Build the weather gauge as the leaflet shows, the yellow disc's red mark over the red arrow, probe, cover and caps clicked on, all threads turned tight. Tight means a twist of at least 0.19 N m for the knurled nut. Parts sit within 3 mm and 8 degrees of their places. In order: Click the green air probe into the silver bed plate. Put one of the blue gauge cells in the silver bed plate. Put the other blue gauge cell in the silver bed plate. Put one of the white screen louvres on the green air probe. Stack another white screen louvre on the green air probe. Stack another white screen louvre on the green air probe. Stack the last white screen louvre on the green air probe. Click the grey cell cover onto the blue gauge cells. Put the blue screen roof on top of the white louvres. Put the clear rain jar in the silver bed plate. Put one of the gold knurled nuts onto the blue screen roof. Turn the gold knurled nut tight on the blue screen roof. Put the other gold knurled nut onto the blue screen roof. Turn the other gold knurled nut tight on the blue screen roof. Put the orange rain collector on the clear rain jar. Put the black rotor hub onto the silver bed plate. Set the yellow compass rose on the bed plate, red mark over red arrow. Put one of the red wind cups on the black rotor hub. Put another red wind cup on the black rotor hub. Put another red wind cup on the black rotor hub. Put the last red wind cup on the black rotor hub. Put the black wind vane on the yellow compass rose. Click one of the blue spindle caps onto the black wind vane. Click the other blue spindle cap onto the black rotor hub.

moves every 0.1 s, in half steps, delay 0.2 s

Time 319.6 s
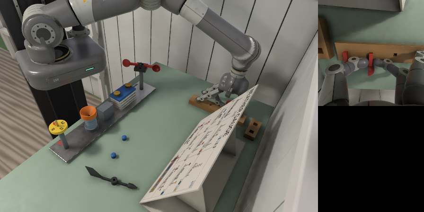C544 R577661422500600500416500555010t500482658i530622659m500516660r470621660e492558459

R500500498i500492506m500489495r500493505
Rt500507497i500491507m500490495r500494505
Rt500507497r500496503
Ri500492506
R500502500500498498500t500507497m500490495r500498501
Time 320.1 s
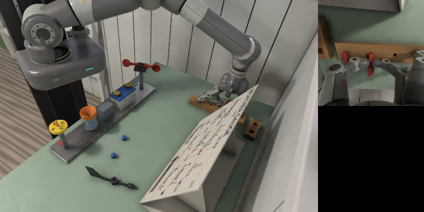C544 R577661422499600500416500555004t500484657i530618663m500512658r470610669e492558458

Rt500507497i500492506m500489495
R500502498500500498500
R500500498t500508497r500496502
R500496498
R500490500t500508496i500492506m500488494r500495503
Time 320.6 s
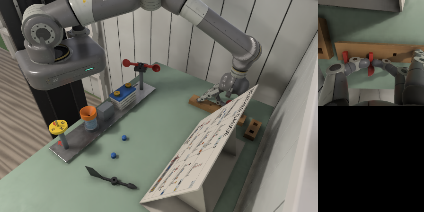C544 R577661422499600501416499554003t500485657i530616664m500512659r470608670e492558458

R500484500r500495503
R498468500498498498500e494484511
R494448501500494498500
R478432506502478500500
R455424511503454503500
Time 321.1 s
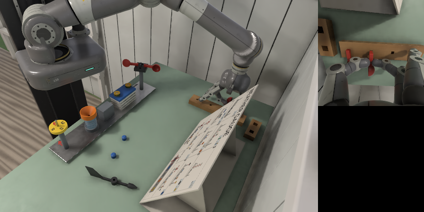C544 R577655422500600500415500553003t500485658i530608670m500512659r470601674e491555459

R437432517505434503500
R428448519505426503500
R427462517505424505500
R427470517505422507500
R426474519502422509500
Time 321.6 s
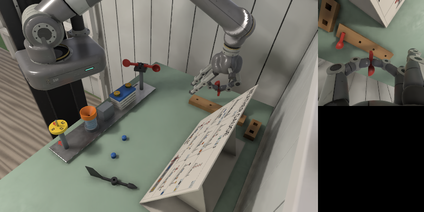C544 R562638426498600504400498503003t500485658i530608670m500512659r470600674e481534461

R426474521502424509500
R428476521502424509500
R428476519500422508500
R426476519500422508500
R426476521498422510500
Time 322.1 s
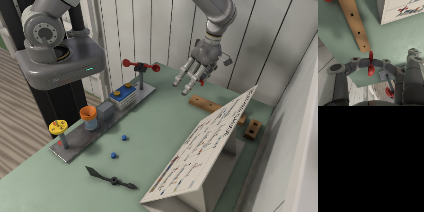C544 R541631431490600501425494434003t500485658i530608670m500512659r470600674e468516458

R426476521496424509500
R426476521496424507500
R426476519496422507500
R426476521494422507500
R426476523492424507500
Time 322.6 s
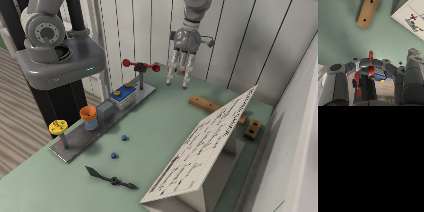C544 R521624436488599490491489401003t500485658i530608670m500512659r470600674e451501455

R424476521493424505500
R424478519493424505500
R424480519493424505500
R424486521493424503500
R424494519492426500500
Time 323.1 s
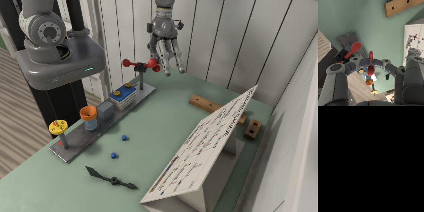C544 R500618441497597477561484422003t500485658i530608670m500512659r470600674e429490447

R431510516492432498500
R442530514494442499500
R459542512498460502500
R480544506500480502500
R494534501
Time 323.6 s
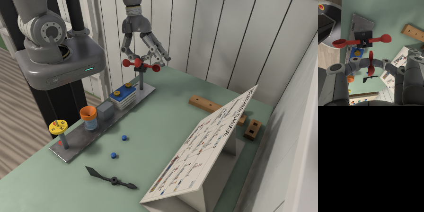C544 R482621446514596474595479476003t500485658i530608670m500512659r470600674e410485434

R500516500
R498502500
hold
hold
R500502500
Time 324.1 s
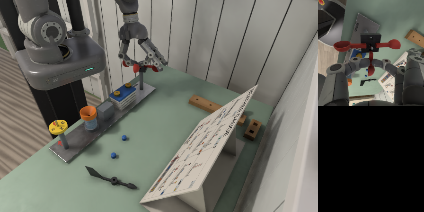C544 R480627446515596475596480481003t500485658i530608670m500512659r470600674e412485437

R500504502502500502500
R500506502
hold
R500504502
R498504502
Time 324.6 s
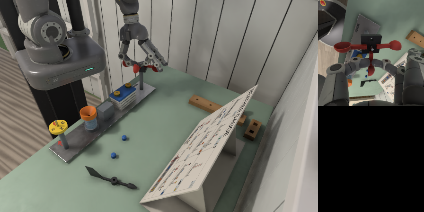C544 R481628447514596476596481481003t500485658i530608670m500512659r470600674e413485438

R500504502
R500502502502500500500
R500504500509500506500
R501504494514500509500
R503504495511500506500
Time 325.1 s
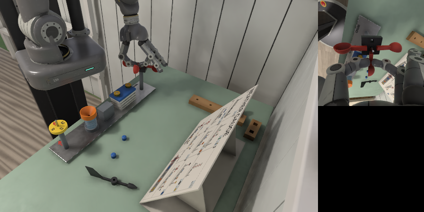C544 R480629447513596477596482480003t500485658i530608670m500512659r470600674e414485438

hold
hold
hold
hold
hold
R500500502502502500500
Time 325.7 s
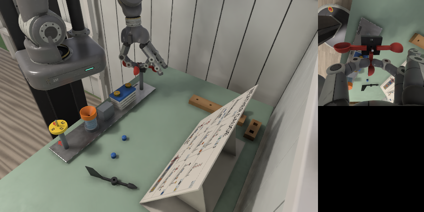C544 R481630447509598483597487479003t500485658i530608670m500512659r470600674e415485438

R498500502503510503500
R496502499505516505500
R496504499505518503500
R496504499505518503500
R496502499505514503500
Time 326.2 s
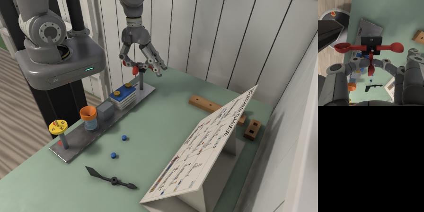C544 R480630447506599485595490471003t500485658i530608670m500512659r470600674e415486438

R498502500506510501500
R498502502504510501500
R496502501503510503500
R498502500503510503500
R498502500504510501500
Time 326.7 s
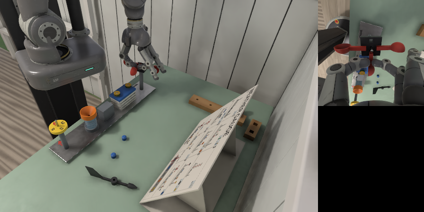C544 R479631447502599489591494459003t500485658i530608670m500512659r470600674e417486438

R498502500504510501500
R496502501504510501500
R498502502502510500500
R498500502502510500500
R498500502502508500500
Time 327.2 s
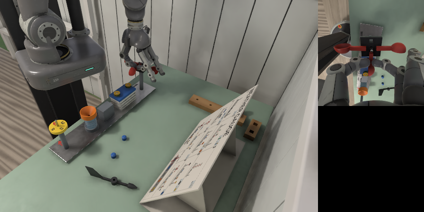C544 R478631447500600493587496450003t500485658i530608670m500512659r470600674e417486438

R498502502500508500500
R496502501500510500500
R498500502502508500500
R498500500
R500502498
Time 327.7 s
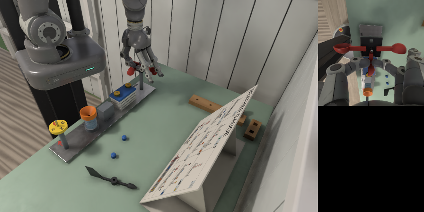C544 R478632448499600494582497442003t500485658i530608670m500512659r470600674e417486438

R500502500
hold
hold
Rt500507496m500489494
Rt500503498m500495497
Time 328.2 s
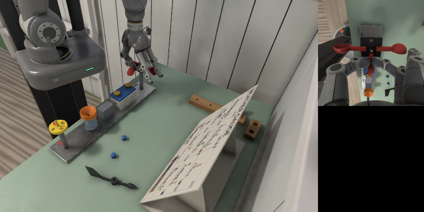C544 R478632448499600494581498442003t500485658i530608670m500512659r470600674e418486439

Rt500499500m500500501
Rt500498500m500502500
R500496500t500497500m500503500
R502490498t500496500m500504499
R509468498502494500500t500494500i500506496m500506500r500509495
R518448494502486500500i500508494r500514491
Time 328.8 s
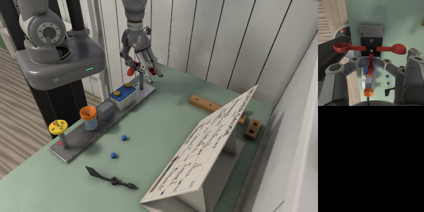C544 R478632448499600494581498442008t500483658i530608670m500514660r470600674e417486438

R544450485500464500500t500497500i500507495r500517488
R572462477500442500500i500505496r500513490
R587476476500432502500i500511491r500511491
R587486474500432500500r500507494
R585492473500432500500i500509492r500505496
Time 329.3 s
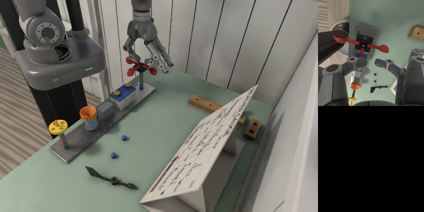C544 R487621445501600495594498466018t500478658i530614666m500520660r470617664e415485435

R586492471500430500500
R586494471502430500500i500505496
R588494472502430498500i500503497
R590492470500428498500i500505496
R592492471500426500500
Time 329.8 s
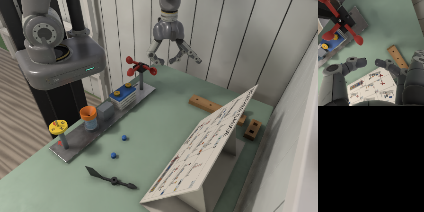C544 R512618437502600497595499532019t500478658i530620661m500520660r470625657e432490440

R594492471500424500500
R595492469500424500500
R593492469502426500500
R592494471502426500500
R594496471500424498500
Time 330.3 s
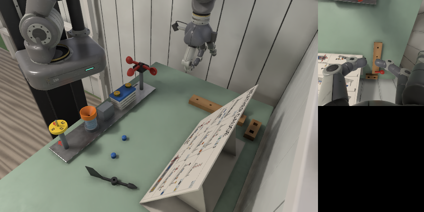C544 R538616429502600499549500587019t500478658i530625657m500520660r470625657e451498437

R594498471500424498500
R594504471500426498500e571564474
R595516469498426500500
R592530473498426500500
R585548473498432498500
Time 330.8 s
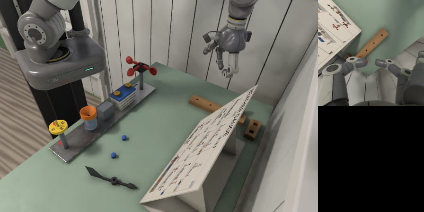C544 R564615421500600501478499598019t500478658i530625657m500520660r470625657e471513428

R577566475498438498500
R563586483500450498500
R546600487500464498500
R526596491499480496500
R513582497499492496500
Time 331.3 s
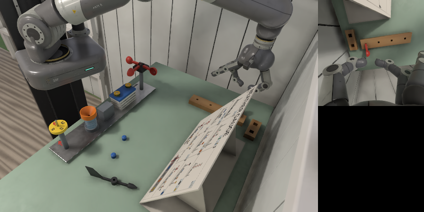C544 R587630415499600501426499567019t500478658i530625657m500520660r470625657e490543421

R504562501
R502544502
R500522502
hold
R500498500500498500500
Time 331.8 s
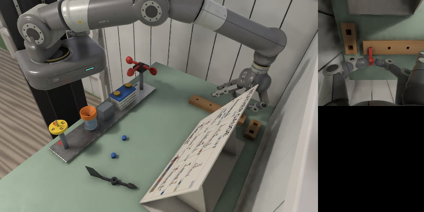C544 R590651413500600500419500559019t500478658i530625657m500520660r470625657e495557420

hold
hold
R500510500
R500522498
R500532498
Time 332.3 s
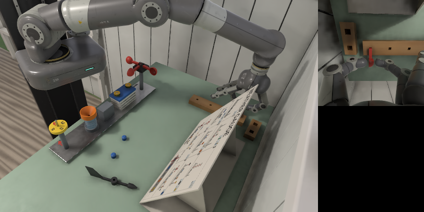C544 R590651413500600500419500558019t500478658i530625657m500520660r470625657e495557420

R500532498498502498500
R498528500
R498522500500500500500t500504500m500496500
R500516500t500505500m500495500
R500510500
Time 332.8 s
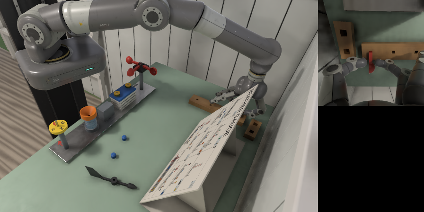C544 R590659413501600500419501559019t500478658i530625657m500520660r470625657e496560420

Rt500500499m500499500
Rt500503499i500496503m500495498r500498502
Rt500506497i500493506m500490495r500494505
Rt500508496i500493506m500488493r500491508
R500500500i500492506m500490495r500492507
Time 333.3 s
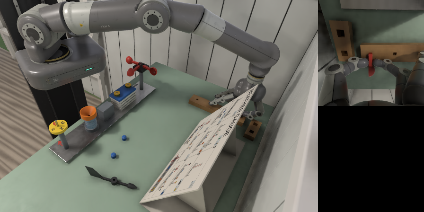C544 R590662413500600500419500559010t500481657i530624658m500515659r470624657e496562420

Rt500507497i500492506r500492506
Ri500492506r500492506
Rt500507497i500492506m500490495r500494504
Rt500508497m500489495
Ri500492506
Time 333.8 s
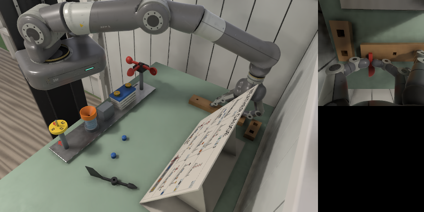C544 R590661413500600500419500559004t500484657i530618663m500512658r470610669e496563420

Rt500506497i500495504m500492496r500502499
Rt500502499i500499501m500497499r500503498
Rt500499499i500501499m500501499r500503498
Rt500497499i500501499m500502499
Rt500496499m500503499
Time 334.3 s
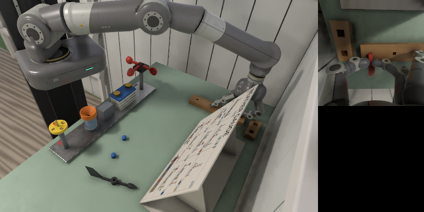C544 R590661413499600500419499559004t500484657i530617664m500512659r470605672e497563420

Rt500495500i500499501m500504500
Ri500502498m500505501r500508495
Rt500497501i500504496m500504501r500515489
Ri500505496m500503501r500512491
Ri500506495r500508494
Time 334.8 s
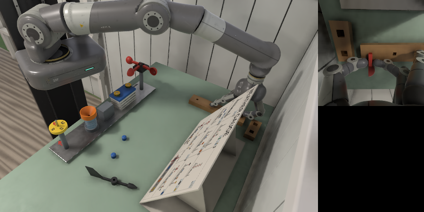C544 R590661413499600500419499559014t500479657i530619662m500517659r470605672e496563420

Rt500499501i500503497m500502501r500511491
R500502500
R500504500m500502501
Ri500502498r500504496
Rt500505501m500496501
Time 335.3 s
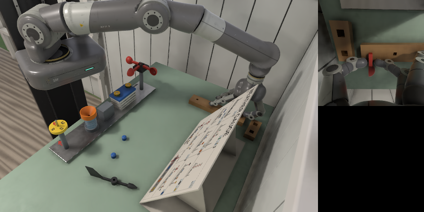C544 R590662413500600500419500559018t500478657i530622659m500519659r470621661e496562420

hold
hold
Rt500502499i500503498m500496498r500503498
Rt500505497i500499501m500491495r500499500
Rt500508496i500494505m500488493r500495504
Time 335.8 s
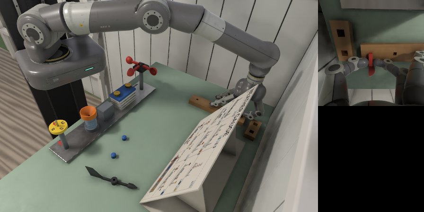C544 R590661413500600500419500559011t500482658i530621660m500516660r470621661e496563420

Ri500492506m500490495r500492506
Ri500491507m500491496r500492506
Rt500507497i500491507m500490496r500492506
R500504498r500492505
Rr500492505
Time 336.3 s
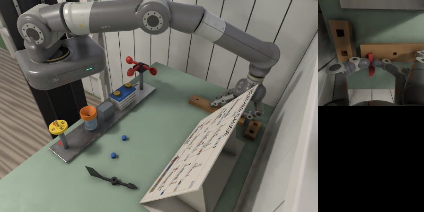C544 R590662413500600500419500559004t500484657i530620661m500512658r470614665e496563420

Ri500492506m500490495r500492505
Rr500492505
R500502498
R500498498
R502492498
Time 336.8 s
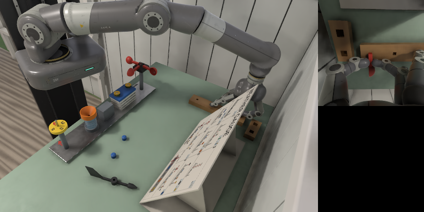C544 R590662413499600500419499559004t500484657i530618663m500512659r470603673e497564420

R502484498i500492506
R500466500i500492505
R500444500t500507496i500493504
R498416500
R493394503i500494504
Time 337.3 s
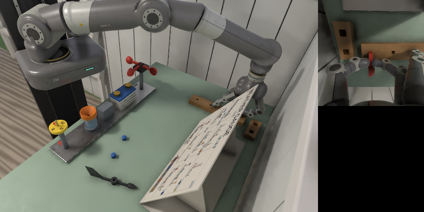C544 R590658413500600500419500559004t500484657i530610669m500512659r470599675e496560420

R482380508502500500500i500493504
R466380517504500501500
R446396525505500503500i500498501e449402491
R427418536505502503500i500499500e438398485
R413440543507502504500e430398491
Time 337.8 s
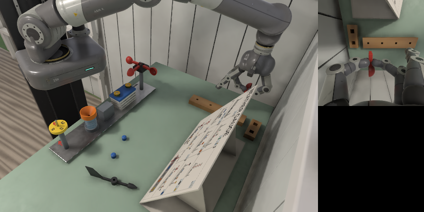C544 R586629415501600501419500559004t500484657i530600674m500512659r470599675e489540420

R400460548509500504500e426406501
R393476553509500504500i500497501
R388490556511500504500
R386500555511502504500i500496501
R386506555511502504500
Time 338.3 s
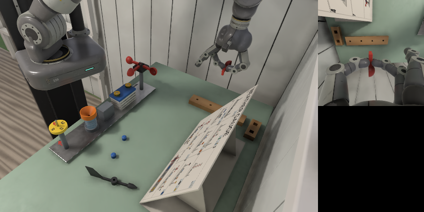C544 R562614427500600508420495560004t500484657i530598675m500512659r470599675e468512419

R386506557511500504500
R384506557511500504500
R384508555511500504500
R386508555511502504500
R388508556509502504500
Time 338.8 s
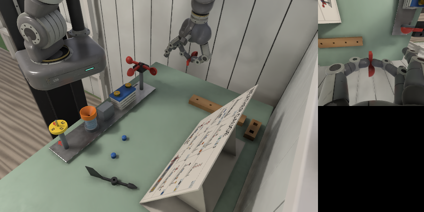C544 R530615443498598517421488560004t500484657i530594676m500512659r470599675e447496421

R386508557509500504500
R390514554511500504500t500508496m500489494
R406528545509500504500
R429538534507500504500
R461544520
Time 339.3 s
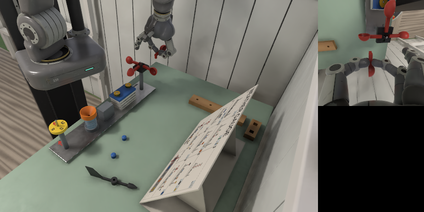C544 R498618458497596526422481559004t500485657i530594676m500512659r470599675e426488427

R484540507504500501500
R496522501
hold
hold
R500502498497498503500
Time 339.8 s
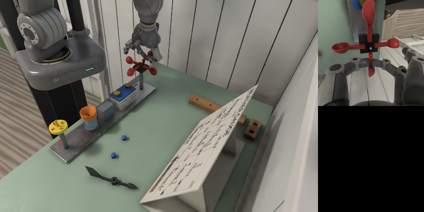C544 R488627463495595530422478559004t500485657i530594676m500512659r470599675e427488427

R503506497494496507500
R502506498e515504505
R500504498
R498504498
R499504496
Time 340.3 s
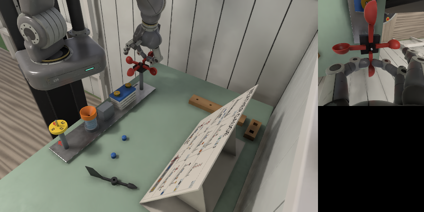C544 R488628462492596528422477558004t500485657i530594676m500512659r470599675e429489427

R501504496
R498504500498500500500
R498504502488500497500
R499504506482500496500
R499502506486500497500
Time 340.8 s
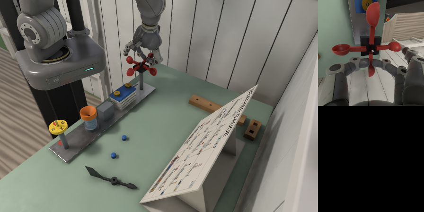C544 R488629462492596527422477558004t500485657i530594676m500512659r470599675e430489427

hold
R500500498500500500500
hold
hold
hold
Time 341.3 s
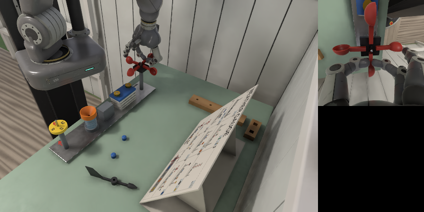C544 R488630462494598518421484560003t500485657i530594676m500512659r470599675e429488429

R500500500498500500500
R500504502488500497500
R499508504482500496500
R499510506482500498500
R499510504486500497500
